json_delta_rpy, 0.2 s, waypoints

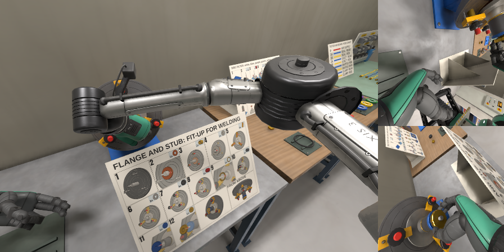R 524 85 252, 84 32 -43, -4 -75 -66, 42, tips 15 20 124, 24 78 125, 6 77 125, -10 40 63, -21 39 57. L 324 276 163, -48 -88 7, -46 31 83, 75, tips 15 -2 124, 23 -92 126, 6 -91 125, -10 -40 66, -22 -39 60. Base. Head -10 36. Camera 104 -14 544, 77 -14 -62, -17 -99 1

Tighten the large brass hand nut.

{"right": {"position": {"x": 0.9, "y": -1.9, "z": 0.7}, "rotation": {"roll": 21.5, "pitch": 10.3, "yaw": -9.2}, "grip": 0.28, "thumb": {"thumb_x": 1.6, "thumb_y": 22.6, "thumb_z": -4.9}, "index": {"index_x": -1.2, "index_y": -14.9, "index_z": -2.0}, "middle": {"middle_x": 0.1, "middle_y": -14.8, "middle_z": -2.9}, "ring": {"ring_x": 0.0, "ring_y": 0.0, "ring_z": -2.3}, "little": {"little_x": 1.0, "little_y": 1.0, "little_z": -2.0}}, "left": {"position": {"x": -0.2, "y": -0.6, "z": 0.2}, "thumb": {"thumb_x": 0.1, "thumb_y": -0.6, "thumb_z": -0.1}, "index": {"index_x": -0.1, "index_y": 0.1, "index_z": 0.0}, "middle": {"middle_x": 0.0, "middle_y": -0.1, "middle_z": 0.0}, "ring": {"ring_x": 0.0, "ring_y": -0.1, "ring_z": 0.1}, "little": {"little_x": 0.4, "little_y": -0.5, "little_z": -0.4}}, "base": {"forward": 0.1, "left": 0.0, "turn_left": 0.0}}
